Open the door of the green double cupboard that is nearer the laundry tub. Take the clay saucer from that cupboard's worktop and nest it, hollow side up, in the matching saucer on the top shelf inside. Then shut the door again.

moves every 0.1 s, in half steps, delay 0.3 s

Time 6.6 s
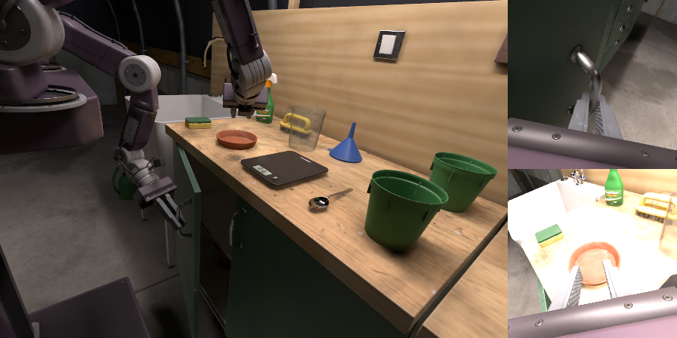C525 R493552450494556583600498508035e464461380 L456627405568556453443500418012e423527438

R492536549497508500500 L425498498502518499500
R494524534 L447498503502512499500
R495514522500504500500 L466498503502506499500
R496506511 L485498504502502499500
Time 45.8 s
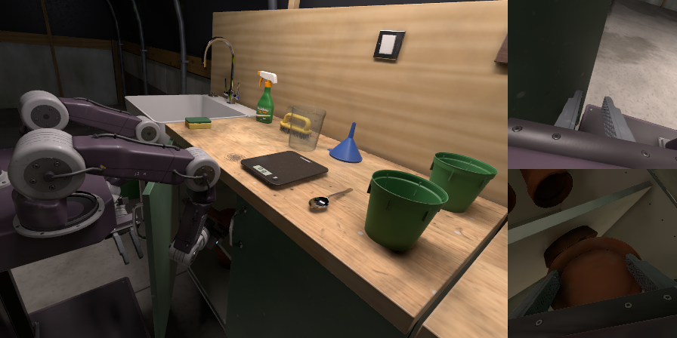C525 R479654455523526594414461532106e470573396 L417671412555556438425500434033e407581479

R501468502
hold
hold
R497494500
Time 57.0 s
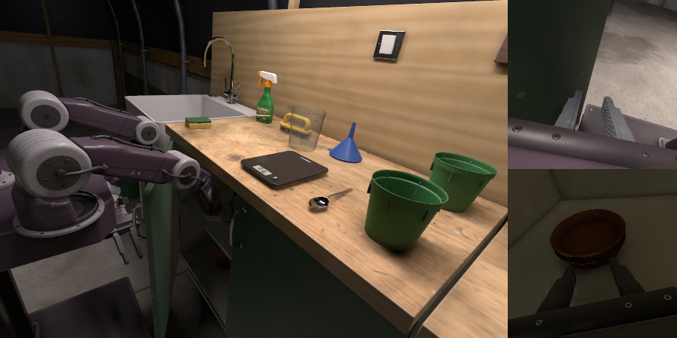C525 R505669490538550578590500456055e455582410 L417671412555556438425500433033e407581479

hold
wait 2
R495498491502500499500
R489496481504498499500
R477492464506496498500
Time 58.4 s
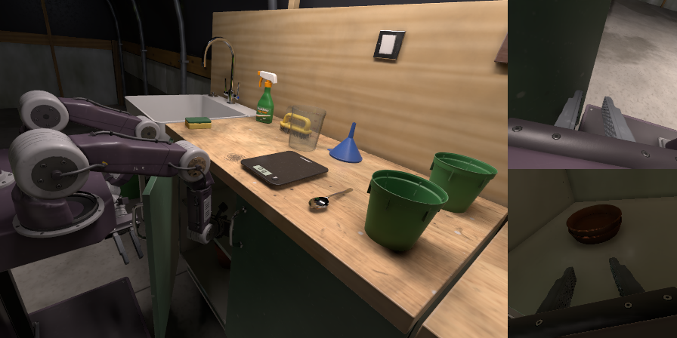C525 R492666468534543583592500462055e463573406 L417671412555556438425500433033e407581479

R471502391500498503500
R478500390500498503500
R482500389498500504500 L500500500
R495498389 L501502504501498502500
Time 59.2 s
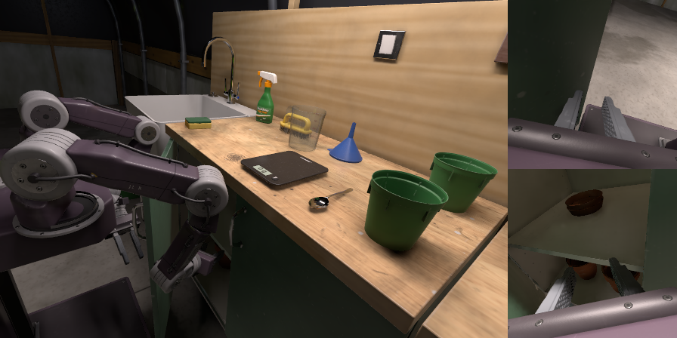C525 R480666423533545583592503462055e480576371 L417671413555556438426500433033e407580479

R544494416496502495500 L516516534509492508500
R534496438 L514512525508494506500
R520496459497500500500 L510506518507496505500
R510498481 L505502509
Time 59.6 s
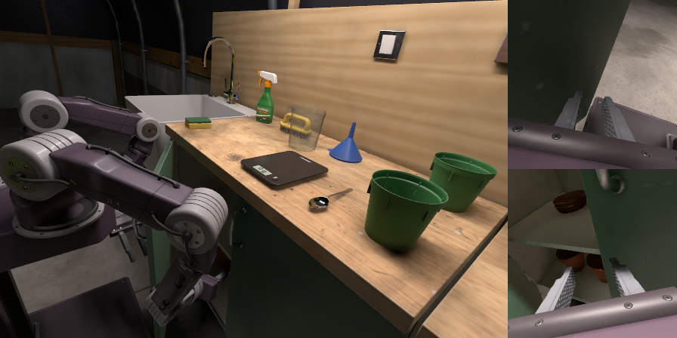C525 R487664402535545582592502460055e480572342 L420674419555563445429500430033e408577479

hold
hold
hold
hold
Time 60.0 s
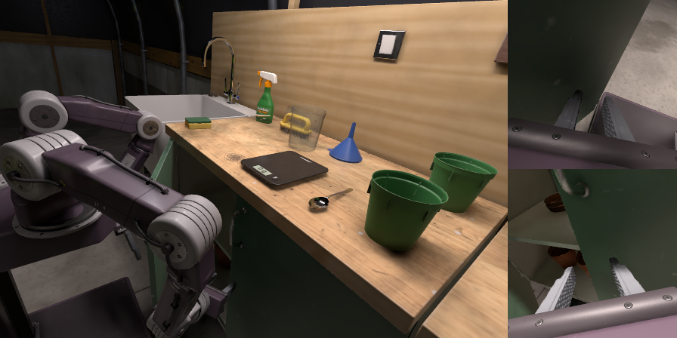C525 R493664392536546581592500460055e478570333 L422676423554567449431500427033e410575478

hold
hold
R498498501
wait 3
L506500500
L511500501
L525498502500498500500
L538498505500494500500
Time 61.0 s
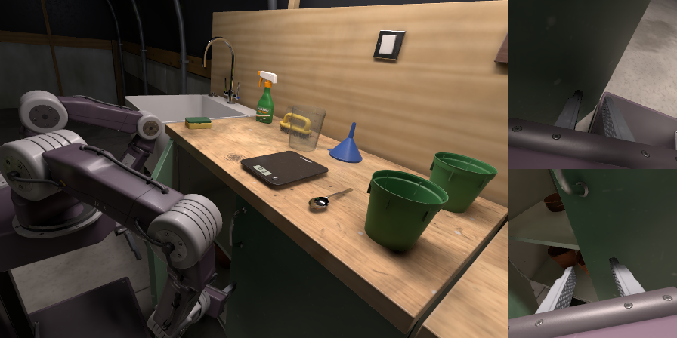C525 R493664392536546581592500460055e478570334 L422676423554567449431500427033e410575478

L553498507500488500500
L567500508499482498500
L574498510500478497500
L574498513502476499500
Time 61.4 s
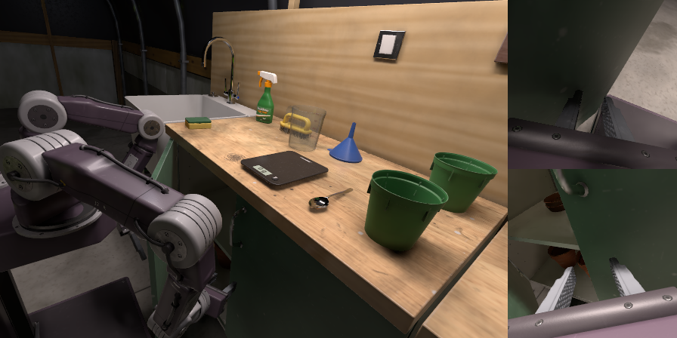C525 R493664392536546581592500460055e478570334 L427676423554567450433500426033e413573474

R498498501 L572498517502476499500
L569498520500476500500
L566498523500478500500
L561498522500478497500
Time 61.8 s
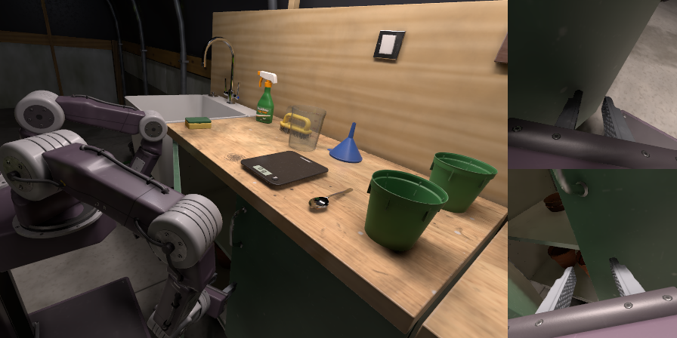C525 R493664392536546581592500460055e478570334 L443676426561567459444500417033e420570463

L553498523502480499500
L548498522500482500500
L541498520500486500500
L534498518502488499500
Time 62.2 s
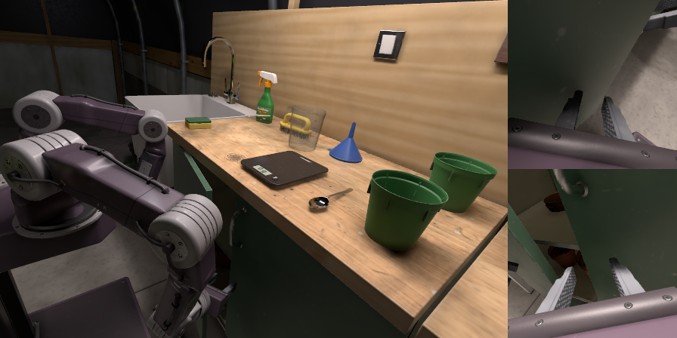C525 R493664393536546581592500460055e478570334 L457676430567567469458500409033e423568455

L523498515502490499500
L515498508
L505498503500496500500
hold
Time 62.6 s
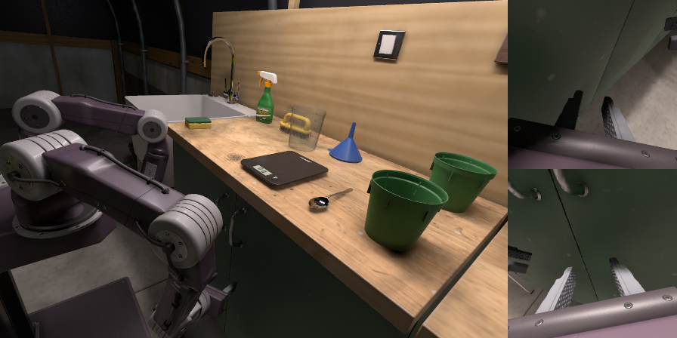C525 R493664393536546581592500460055e478570334 L466676434570567477468500405033e424567452

hold
hold
L491492502
L481482506
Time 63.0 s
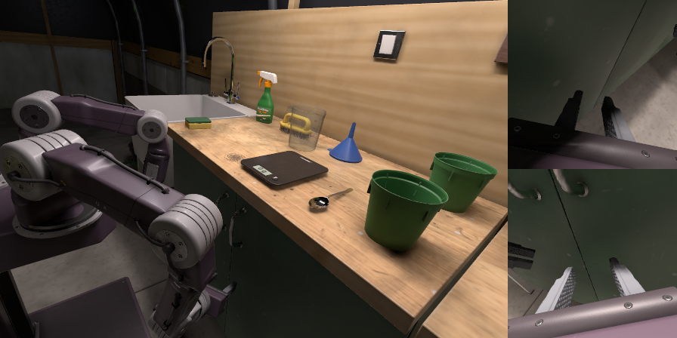C525 R493664393536546581592500460055e478570334 L468676435571567479472500404033e425567451

L468468512
L456460513
L452454514
L453454513
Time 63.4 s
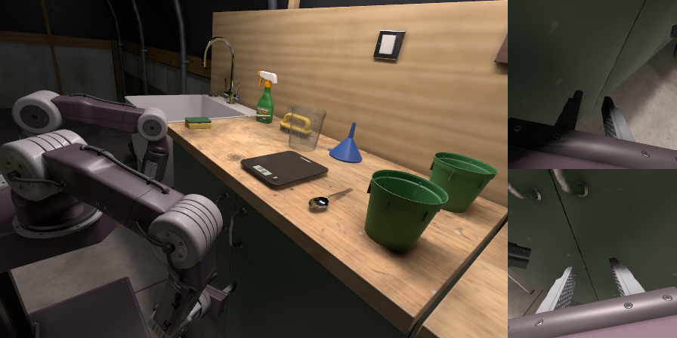C525 R493664393536546581592500460055e478570334 L466674436571567479472500404033e425565452

L464464510
L477478507
L487490503
hold
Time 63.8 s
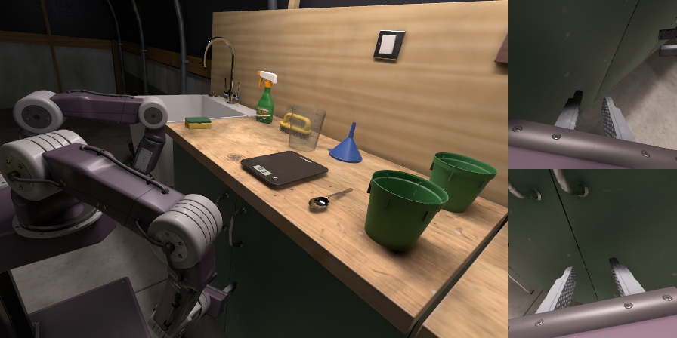C525 R493664393536546581592500460055e478570334 L456664439571567479472500404033e423558458

hold
hold
hold
hold
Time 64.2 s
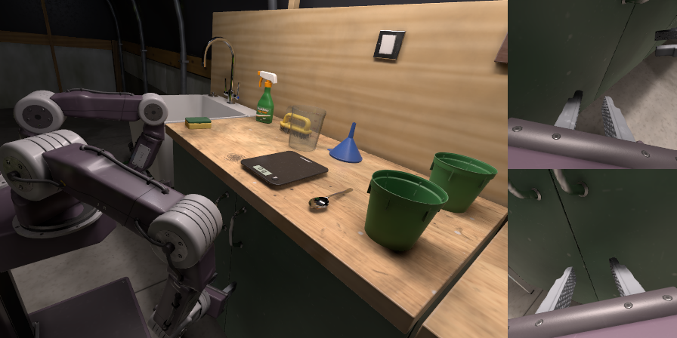C525 R493664393536546581592500460055e478570334 L454663440571567479472500404033e422556461

hold
hold
hold
hold
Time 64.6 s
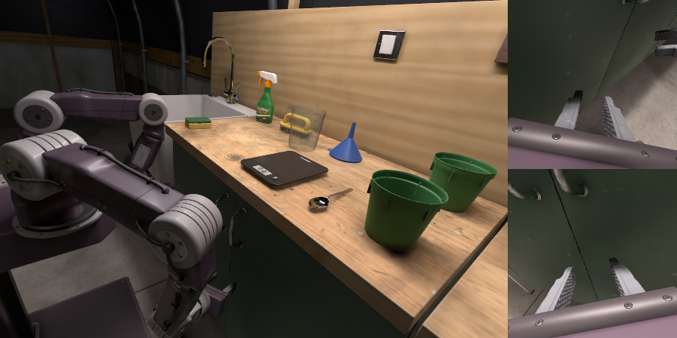C525 R493664393536546581592500460055e478570334 L454663440571567479472500404033e422556461

hold
hold
hold
hold
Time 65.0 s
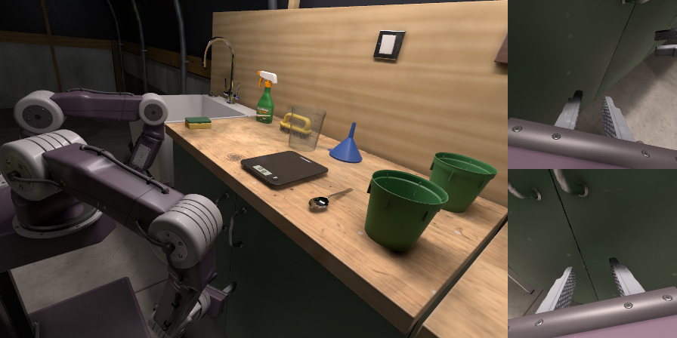C525 R493664393536546581592500460055e478570334 L454663440571567479472500404033e422556461

done
